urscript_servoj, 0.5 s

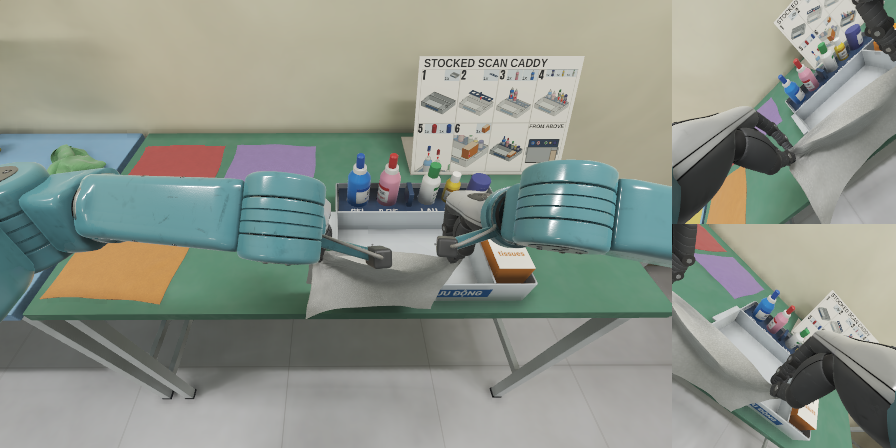R joints 75 52 -75 137 43 -93 80, 419 -175 195, 0 0 -100, 100 0 0, 0, tips 14 33 124, 21 44 124, 8 50 125. L joints 81 20 -83 125 41 -105 95, 409 28 195, 0 0 -100, -100 1 0, 0, tips 17 -45 123, 20 -60 124, 2 -48 124. Torso joints 344. Base. Head 0 49. Camera 134 0 577, 66 0 -75, 0 -100 0
servoj([1.3045, 0.9026, -1.3091, 2.3959, 0.7550, -1.6179, 1.3887]) # right
rq_move(255) # right
set_thumb([0.014, 0.033, 0.124]) # right
set_index([0.021, 0.044, 0.124]) # right
set_middle([0.008, 0.050, 0.125]) # right
servoj([1.4061, 0.3528, -1.4539, 2.1860, 0.7237, -1.8376, 1.6530]) # left
rq_move(255) # left
set_thumb([0.017, -0.045, 0.123]) # left
set_index([0.020, -0.060, 0.124]) # left
set_middle([0.002, -0.048, 0.124]) # left
set_torso([0.344])
set_base([0.000, 0.000, 0.0000])
set_head([-0.0005, 0.8513])

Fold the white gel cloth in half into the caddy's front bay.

servoj([1.2243, 1.1472, -1.2994, 2.4017, 0.7357, -1.4024, 1.2671]) # right
set_thumb([0.019, 0.066, 0.109]) # right
set_index([0.018, 0.025, 0.113]) # right
set_middle([0.005, 0.040, 0.119]) # right
servoj([1.3590, 0.1459, -1.4907, 1.9992, 0.6481, -1.8414, 1.6710]) # left
set_thumb([0.019, -0.072, 0.108]) # left
set_index([0.020, -0.044, 0.117]) # left
set_middle([0.005, -0.040, 0.119]) # left
set_base([0.000, 0.000, 0.0001])
set_head([-0.0035, 0.8507])
